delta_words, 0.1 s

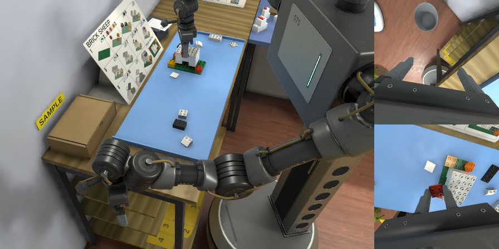R 15 803 1136, 0 100 -1, -17 1 99, 31. L -157 815 430, 0 100 0, -18 0 98, 110. Base. Camera 927, 2 75 67, 100 -3 0

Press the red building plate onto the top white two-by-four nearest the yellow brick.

R left 6 up 9 away 23 cw 10 close 30 L right 0 B500500500
